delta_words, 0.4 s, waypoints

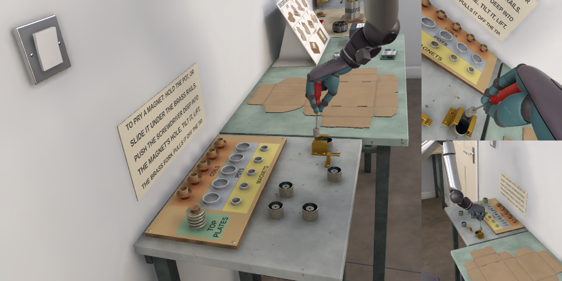R 215 444 1000, -13 99 5, -92 -14 36, 0, tips 17 46 122, 25 52 125, 6 47 123, -10 43 56, -22 42 51. Base. Camera 554, -7 44 89, 99 15 0

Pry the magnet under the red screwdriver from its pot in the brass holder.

R right 7 up 2 near 12 tipaway 0t501518491i496489495m499494496r500500500l501499501 B500500500
